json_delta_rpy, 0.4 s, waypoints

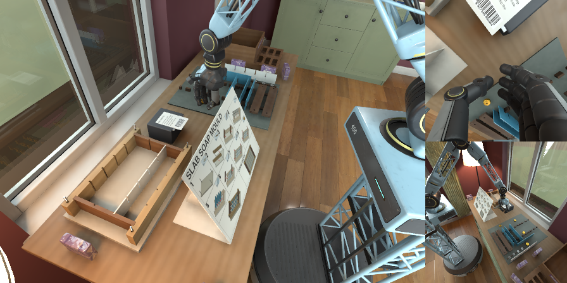R 633 -305 125, 6 -8 -99, 58 -81 10, 10, tips 0 -18 175, 30 16 178, 0 15 178, -30 15 178. Base. Camera 549 500 726, 4 -70 -72, -99 -12 6

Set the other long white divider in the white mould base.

{"arm": {"position": {"x": -60.8, "y": -139.8, "z": -0.6}, "rotation": {"roll": 0.1, "pitch": 0.2, "yaw": -17.5}, "thumb": {"thumb_x": 0.0, "thumb_y": -0.1, "thumb_z": -0.1}, "index": {"index_x": 0.0, "index_y": -0.6, "index_z": -0.1}, "middle": {"middle_x": 0.0, "middle_y": -0.3, "middle_z": -0.1}, "ring": {"ring_x": 0.0, "ring_y": 0.1, "ring_z": 0.0}}, "base": {"forward": -0.1, "left": 0.0, "turn_left": 0.0}}
